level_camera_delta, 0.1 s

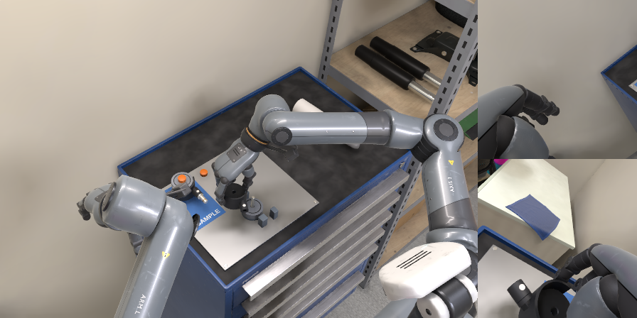R 20 1008 768, -1 100 0, -86 -1 -50, 34, tips 17 12 123, 26 78 125, 6 45 63, -13 42 57. L -184 814 536, 0 100 0, 64 0 -76, 96, tips 17 13 122, 29 -106 123, 6 -107 125, -18 -107 121. Base. Camera 1100, 3 76 65, 100 -4 0

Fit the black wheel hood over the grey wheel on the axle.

R502497505501470499485t503521497i498479496m500500500r500499500 L500500500 B500500500
